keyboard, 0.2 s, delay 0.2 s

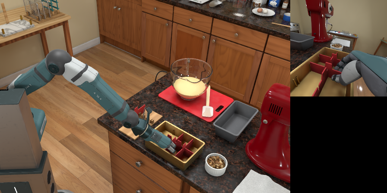R 119 963 916, 42 84 35, 70 -5 -71, 14, tips 15 32 125, 21 61 126, 4 61 125. Base. Camera 1915, 1 60 80, 100 -1 0

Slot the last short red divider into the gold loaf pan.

> r23
